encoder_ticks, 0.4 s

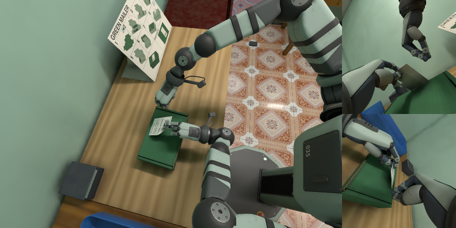R joints 127 27 38 87 11 -26 -79, 592 -104 943, 14 1 -99, 41 91 7, 0, tips 12 36 104, 19 42 106, 4 41 105, -11 42 102. L joints 96 3 52 105 -16 109 -57, 553 -26 928, 85 1 -53, -51 -24 -82, 0, tips 15 -56 98, 19 -61 104, 2 -16 87, -8 -36 46. Torso joints 657. Base. Camera 450 149 1510, 18 -36 -92, -95 -29 -7
3492,2351,2485,3038,2178,1750,1153,0,12,36,104,19,42,106,4,41,105,-11,42,102,3144,2080,2641,3240,1860,3289,1399,0,15,-56,98,19,-61,104,2,-16,87,-8,-36,46,657,0,0,2048

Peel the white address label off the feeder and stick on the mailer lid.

3389,2206,2510,2855,2144,1650,1145,0,12,38,103,18,40,105,3,40,105,-11,42,102,3130,2052,2606,3250,1862,3327,1438,0,13,-70,88,17,-42,98,2,-18,89,-8,-36,46,657,0,0,2048
